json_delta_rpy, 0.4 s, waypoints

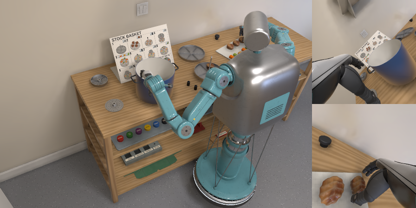R 649 -534 892, 0 0 -100, 87 -50 -1, 71, tips 16 4 124, 22 91 126, 4 90 125. L 292 520 1092, 34 -6 -94, -92 16 -34, 96, tips 15 12 123, 21 -106 124, 4 -106 125. Base. Camera -748 1096 2128, 61 -37 -70, -50 -87 3

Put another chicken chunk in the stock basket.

{"right": {"position": {"x": 0.6, "y": -0.9, "z": -19.9}, "rotation": {"roll": -0.1, "pitch": -0.2, "yaw": 0.6}, "grip": 0.61, "thumb": {"thumb_x": -1.0, "thumb_y": 6.1, "thumb_z": 0.0}, "index": {"index_x": 0.0, "index_y": -6.0, "index_z": 0.0}, "middle": {"middle_x": 0.0, "middle_y": -7.5, "middle_z": 0.0}}, "left": {"position": {"x": 0.3, "y": -0.2, "z": 0.3}, "rotation": {"roll": 0.0, "pitch": 0.3, "yaw": 0.1}}, "base": {"forward": -0.2, "left": -0.3, "turn_left": 0.0}}
